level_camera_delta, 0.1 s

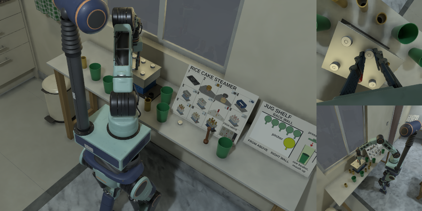R -75 1135 1525, 0 100 0, -99 0 -16, 27. Base. Camera 1308, 4 69 72, 100 -6 0

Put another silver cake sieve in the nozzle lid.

R500500499500500500515 B500500500
